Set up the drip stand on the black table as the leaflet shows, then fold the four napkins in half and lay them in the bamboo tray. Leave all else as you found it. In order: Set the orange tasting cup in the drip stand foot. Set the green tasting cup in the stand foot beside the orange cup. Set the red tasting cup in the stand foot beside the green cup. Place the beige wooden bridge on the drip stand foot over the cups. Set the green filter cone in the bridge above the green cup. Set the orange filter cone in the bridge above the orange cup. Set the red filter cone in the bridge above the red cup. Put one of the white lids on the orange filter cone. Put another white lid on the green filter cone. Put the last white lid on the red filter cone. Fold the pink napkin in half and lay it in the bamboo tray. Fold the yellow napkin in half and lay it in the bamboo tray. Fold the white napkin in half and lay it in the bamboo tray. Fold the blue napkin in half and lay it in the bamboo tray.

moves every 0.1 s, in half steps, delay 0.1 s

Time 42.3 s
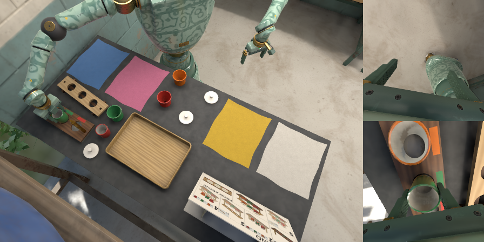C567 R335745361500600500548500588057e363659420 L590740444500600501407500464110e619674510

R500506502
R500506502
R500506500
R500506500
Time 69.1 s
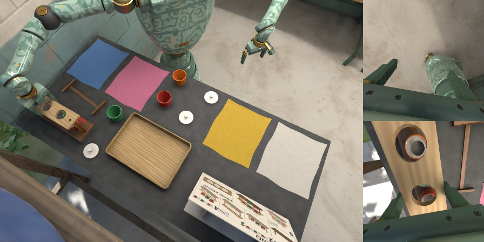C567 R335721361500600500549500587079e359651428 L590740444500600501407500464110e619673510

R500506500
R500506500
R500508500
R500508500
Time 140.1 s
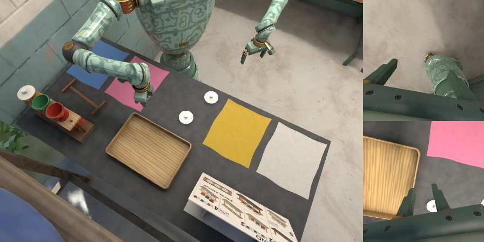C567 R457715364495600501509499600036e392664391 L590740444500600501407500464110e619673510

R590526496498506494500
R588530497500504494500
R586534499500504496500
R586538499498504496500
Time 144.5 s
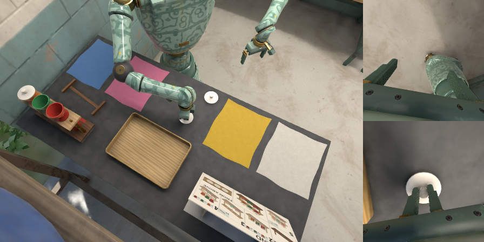C567 R498755364500600500516500599019e431687387 L590740444500600501407500464110e619673510

R500500500
R500500500500500500497
R500500500500500500497
R500500500500500500497
R500500500500500500497
R500500500500500500497
R500488500500500500497
R500470500500500500497
R498446500500500500497
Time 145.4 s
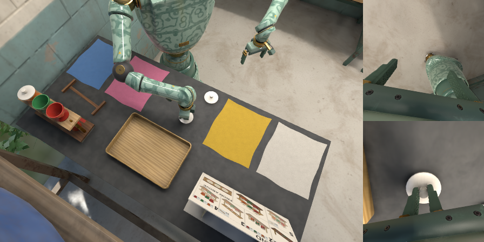C567 R498752364500600500516500599019e430685387 L590740444500600501407500464110e619674510

R496424502500500500497
R484418501500500500497
R462424500500500500497
R442432496500500500497
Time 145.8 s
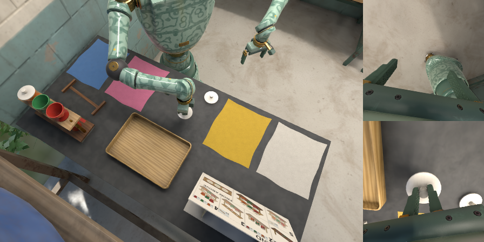C567 R494735364500600500516500599019e424676383 L591740444500600501407500464110e619673510

R430442495500500500497e434472503
R424448495500500500497
R422452497502500500497
R422454497502502502497
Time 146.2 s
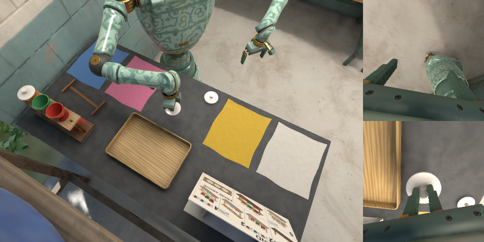C567 R478723363501600500516500599019e409669385 L590740444500600501407500464110e619673510

R420456495500504502500
R418456497500506500500
R418458497500506500500
R418462497502504502497
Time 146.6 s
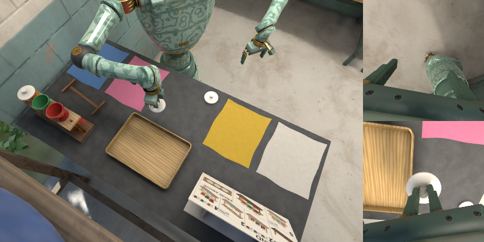C567 R460713362501600499519500598019e393663390 L590740444500600501407500464110e619673510

R418464495502504502500
R416464495500506500500
R414466497500506500500
R414468499500506500500
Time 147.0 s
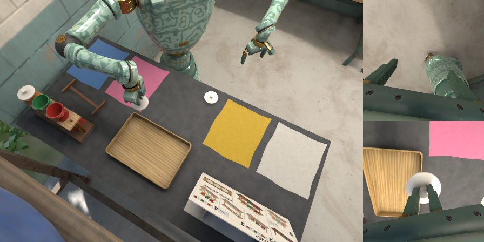C567 R442706361501600500523500597019e380657399 L590740444500600501407500464110e619673510

R416470497500506500500
R414472497500504502500
R414476497500504502500
R412478499500506500500
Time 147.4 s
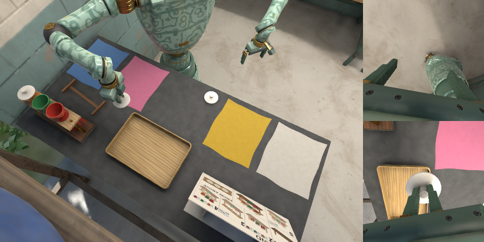C567 R422700361501600500527500596019e369653410 L590740444500600501407500464110e619673510

R412480499500506500500
R410480500500506502500
R412480499500506502500
R414482501500506500500
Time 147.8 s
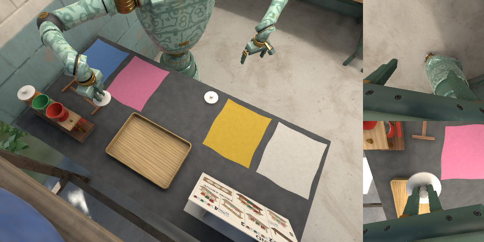C567 R403695360501600500531500595019e363651420 L590740444500600501407500464110e619673510

R412482503500506500500
R410484504500506502500
R410486502500506502500
R410486502500506500500
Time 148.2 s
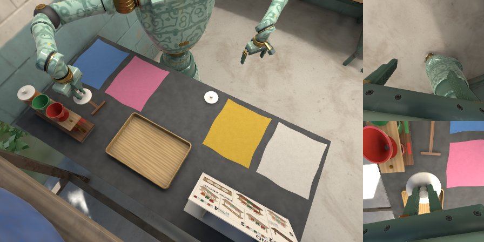C567 R380691361501600500536500593019e359650429 L590740444500600501407500464110e619673510

R410488502500506500500
R412492501500506502500
R410494502500506502500
R412498499
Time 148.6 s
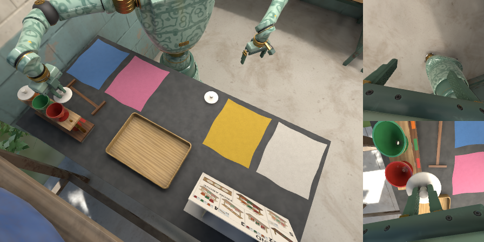C567 R362690361501600500540499592019e358648432 L590740444500600501407500464110e619673510

R412504499
R410512498
R414520495
R428528495498502502500
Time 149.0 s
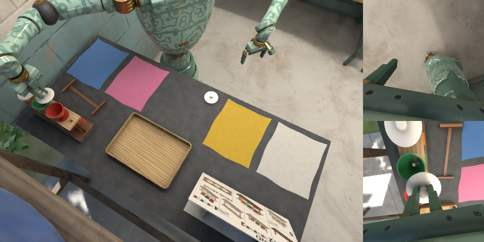C567 R343693361501600500540499592019e358648431 L590740444500600501407500464110e619673510

R452532496
R474524497
R490510498
hold
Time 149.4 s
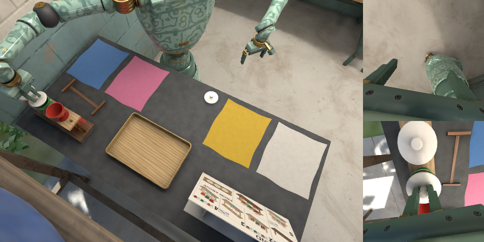C567 R335698361500600500541500591019e359649429 L590740444500600501407500464110e619673510

R502500500
hold
R500502500
R500506500500498500497
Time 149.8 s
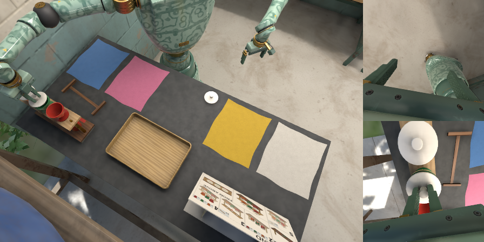C567 R335698361500600500541500591019e359649429 L590740444500600501407500464110e619673510

R502508500
R502508500500500500497
R500506502500500500497
R500506502500500500497
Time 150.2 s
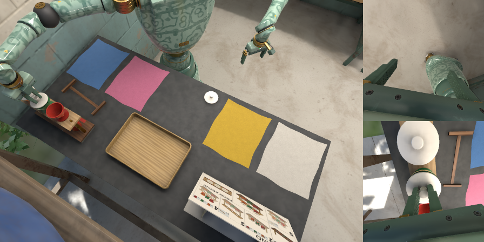C567 R336700360500600500540500592019e359649429 L590740444500600501407500464110e619673510

R500506500
R500504500
R500504500
R500504502
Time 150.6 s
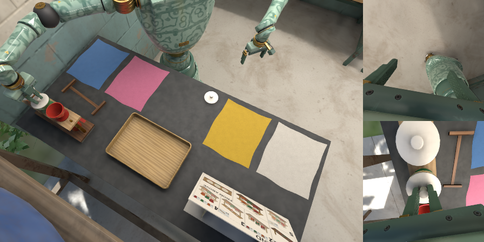C567 R336701360500600500540500592019e359649429 L590740444500600501407500464110e619673510

R500504502
R500504500
R500504500
R500500500
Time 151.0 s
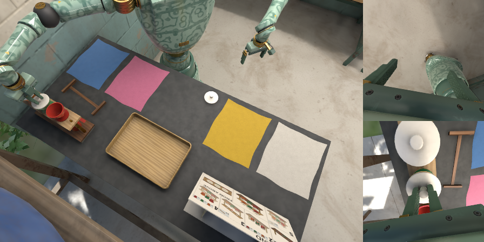C567 R336702361500600500540500592019e359649429 L590740444500600501407500464110e619673510

hold
hold
hold
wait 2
R500500500500500500517
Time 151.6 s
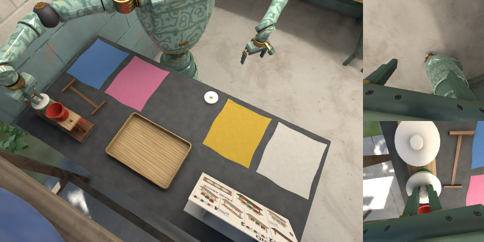C567 R336702361500600500540500592019e359649429 L590740444500600501407500464110e619673510

hold
hold
hold
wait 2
R500492500
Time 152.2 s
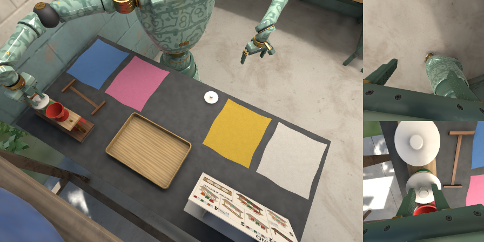C567 R336702361500600500540500592036e359649429 L590740444500600501407500464110e619673510

R500484500
R500480502
R500476502
R500470500
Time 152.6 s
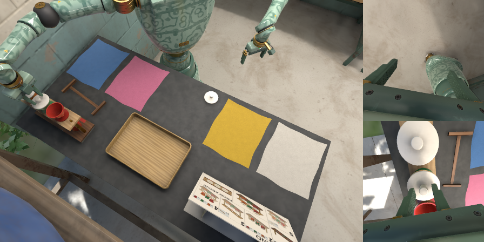C567 R336698361500600500540500592036e359649429 L590740444500600501407500464110e619673510

R500470500
R500482500
hold
hold
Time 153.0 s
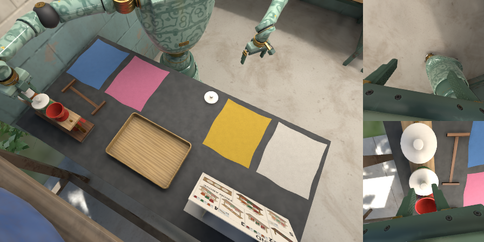C567 R336694360500600500540500592036e359649428 L590740444500600501407500464110e619673510

R520496503
R544492508
R567488511
R583488513
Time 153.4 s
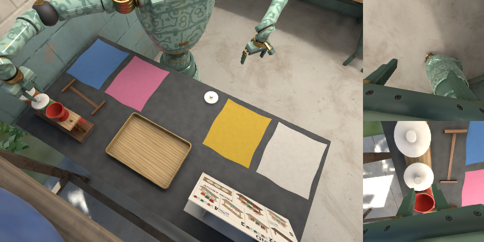C567 R345692362500600500540500592036e358648432 L590740444500600501407500464110e619673510

R593490512
R594494510
R594500510500496498500
R594504508500494498500
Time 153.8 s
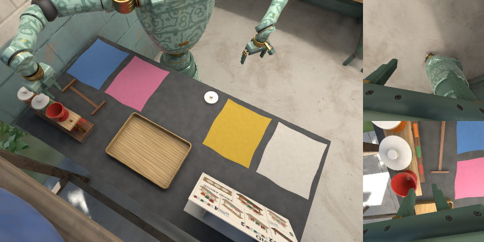C567 R365692364500600500539501592036e357647435 L590740444500600501407500464110e619673510

R592510508500494500500e503512484
R594514506500492500500
R594518504500492498500
R592522506502494498500
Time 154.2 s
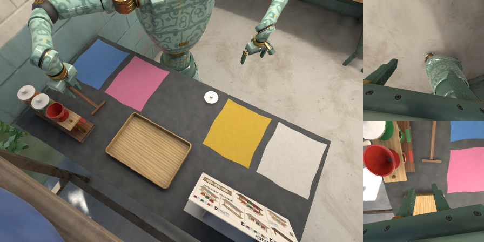C567 R388695365499600500533501594036e358649432 L590740444500600501407500464110e619673510

R590524506502494498500
R590526506500494498500
R590528506500494498500
R590528506500494500500
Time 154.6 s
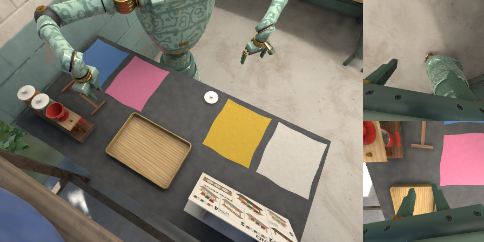C567 R406701366500600500530500596036e361651423 L590740444500600501407500464110e619673510

R588526507500494500500
R588526508500492498500
R590526510500492498500
R588526510500494500500e544516444
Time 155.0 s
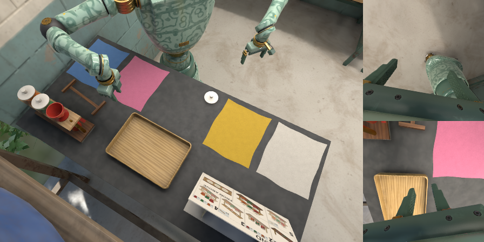C567 R426707368500600500525500597036e368656412 L590740444500600501407500464110e619673510

R591524512500494500500
R591520514500492498500
R589518518500492498500
R589518518500492500500
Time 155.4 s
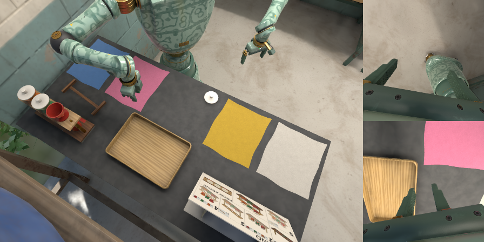C567 R446712371500600500519500598036e380660399 L590740444500600501407500464110e619673510

R591516520500492500500
R591514520500494498500
R589514522500494498500
R589516522500492500500
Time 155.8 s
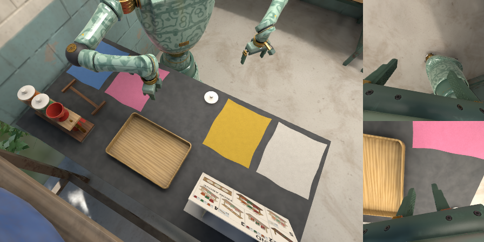C567 R467715375500600500514500599036e396665389 L590740444500600501407500464110e619673510

R591514522500492500500
R589514524500492498500
R587516527500492498500
R587518525498492498500
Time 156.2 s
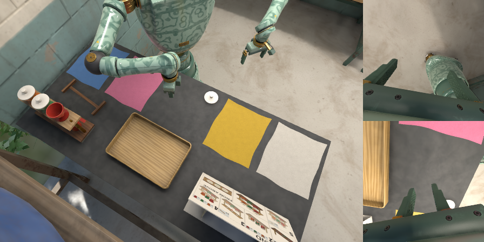C567 R487719381499600500508500600036e415668383 L590740444500600501407500464110e619673510

R587518525498494498500
R587520527500494500500
R587522527500492500500e588522505
R587524525500492498500
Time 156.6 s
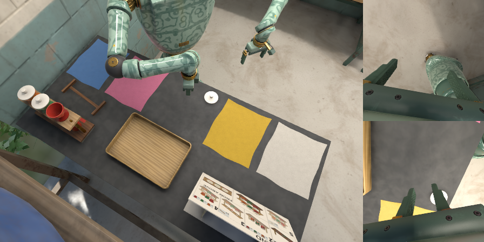C567 R507724386499600500502500600036e435672382 L590740444500600501407500464110e619673510

R585528525500492498500
R581534525500492498503
R575546523e571516523
R569554519e567510523
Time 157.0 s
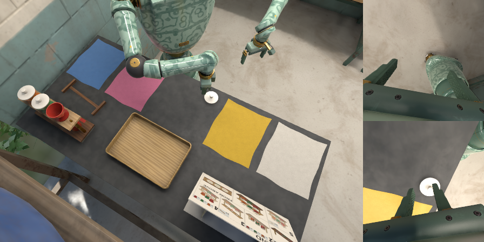C567 R525732391499600500497500600039e453676386 L590740444500600501407500464110e619673510

R553546516
R536534511
R516518505
R502506502
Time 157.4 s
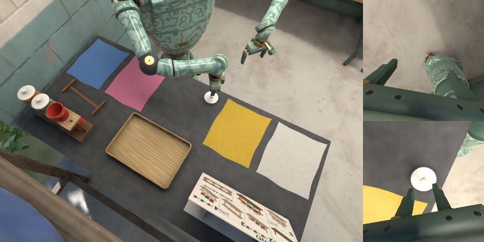C567 R534740394500600500497500600039e462678390 L590740444500600501407500464110e619673510

hold
hold
R500506498
R500514500
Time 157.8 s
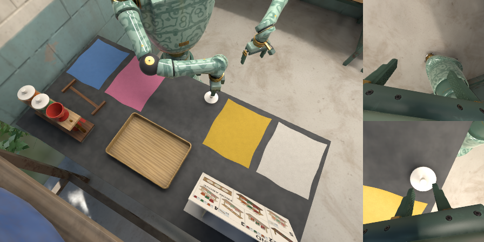C567 R534741394500600500497500600039e461679390 L590740444500600501407500464110e619673510

R498522500
R496530500
R498532500
R500532500500500500497
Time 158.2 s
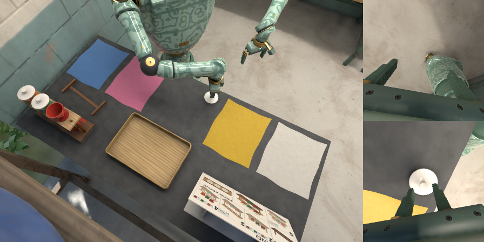C567 R533747394500600500497500600039e461682392 L590740444500600501407500464110e619673510

R500532500
R498530500
R498524500
R500518502
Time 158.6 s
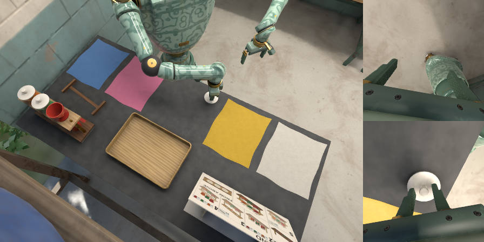C567 R533754394500600500497500600036e462685394 L590740444500600501407500464110e619673510

R500510502
hold
hold
hold
R500498500500500500497
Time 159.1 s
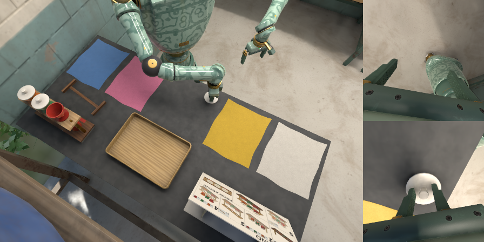C567 R533755394500600500497500600036e462686394 L590740444500600501407500464110e619673510

hold
R500498500500500500497
hold
R500500500500500500497
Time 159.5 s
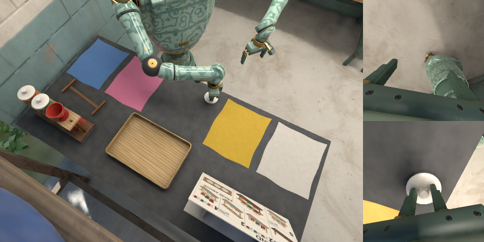C567 R533755394500600500497500600027e462686394 L590740444500600501407500464110e619673510

hold
R498498502498500500497
R498498502
R500500500500500500497
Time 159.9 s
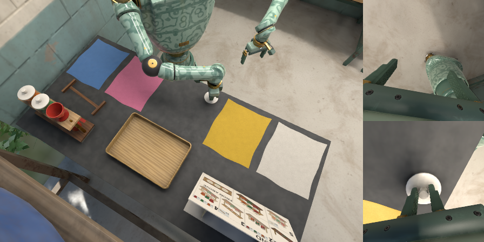C567 R533755394500600499497501600024e462686394 L590740444500600501407500464110e619673510

R500500500
R500498500500500500497
hold
R500498500500500500497
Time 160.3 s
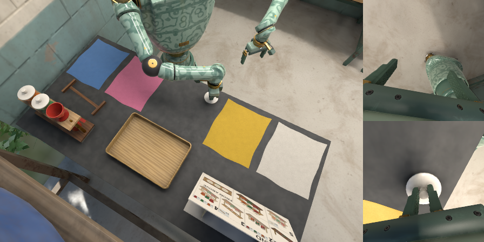C567 R533755394500600500497500600019e462686394 L590740444500600501407500464110e619673510

hold
R500498502500500498497
R498500502500500498497
R498500500500500500497
R500498500500500500497
R500498500500500500497
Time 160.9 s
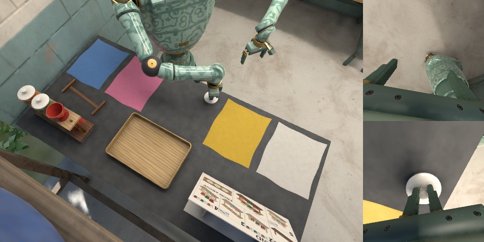C567 R533755394500600500497500600019e462686394 L590740444500600501407500464110e619673510

R500498500500500500497
R500496502500500500497
R500478502500500500497
R498456500500500500497
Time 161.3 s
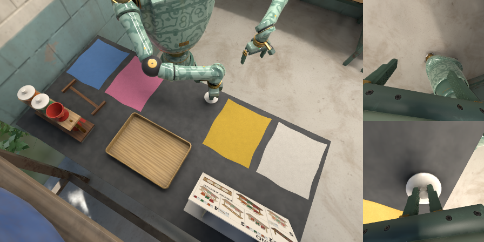C567 R533753394500600500497500600019e462685393 L590740444500600501407500464110e619673510

R496432498500502500497
R488418496500502500497
R465422487500502500497
R443434478500504502497
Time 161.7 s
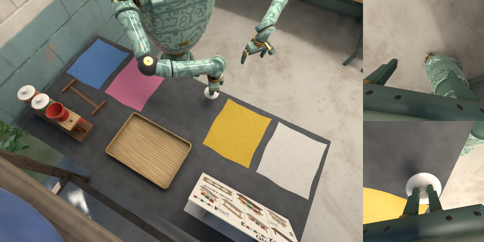C567 R530737392501600499498501600019e457676388 L591740444500600501407500464110e619673510

R427446473502506502497
R419454471502504500497
R417462471500504500497
R417464471500506502497
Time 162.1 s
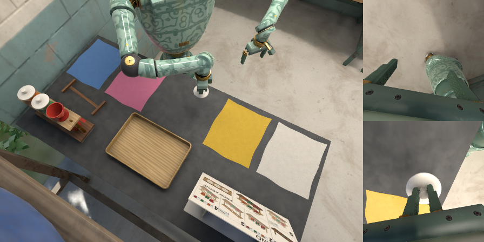C567 R511726386501600500503500600019e440669382 L590740444500600501407500464110e619673510

R415464473500506502500
R415464473500506500497
R413466475500508500497
R411468476502508502497
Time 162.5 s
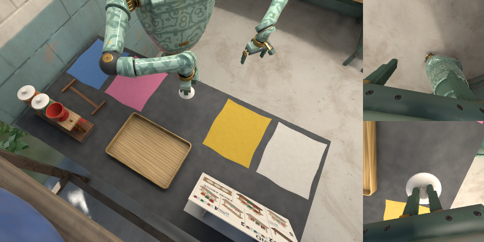C567 R494719381501600499507501600019e421663381 L590740444500600501407500464110e619673510

R409470476502506502500
R411472478500506502497
R411474478500508502497e419486525
R409474480500508500500
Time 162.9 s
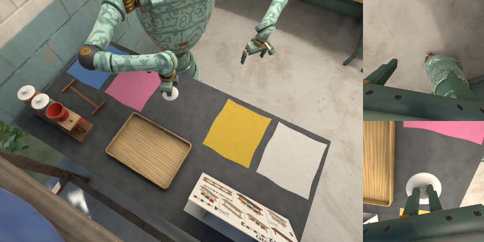C567 R475713375500600500513500599019e403659385 L590740444500600501407500464110e619673510

R411476480500506500500
R409476480500506502497
R409478480500508502497
R411478482500508500497
